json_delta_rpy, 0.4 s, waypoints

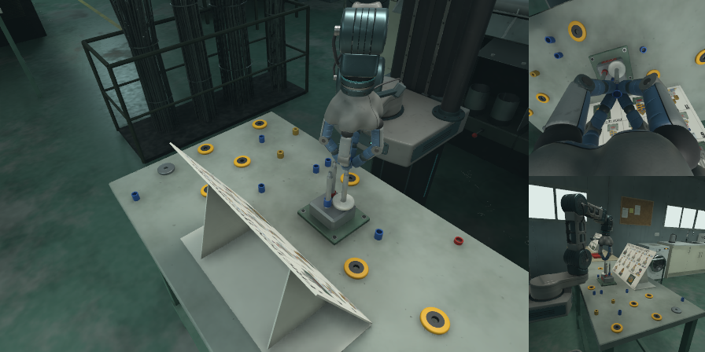R 432 216 1039, 0 0 -100, 86 50 0, 12, tips 0 -16 156, 16 0 156, 0 15 156, -15 0 156. Base. Camera 894 598 1503, -41 -64 -65, -80 59 -6

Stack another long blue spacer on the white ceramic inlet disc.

{"arm": {"position": {"x": 0.5, "y": -0.9, "z": -44.3}, "grip": 0.00, "thumb": {"thumb_x": 0.0, "thumb_y": 16.2, "thumb_z": -8.6}, "index": {"index_x": -26.0, "index_y": 1.0, "index_z": -17.0}, "middle": {"middle_x": 0.0, "middle_y": -25.8, "middle_z": -16.9}, "ring": {"ring_x": 25.0, "ring_y": 1.0, "ring_z": -16.0}}, "base": {"forward": 0.1, "left": 0.0, "turn_left": 0.0}}
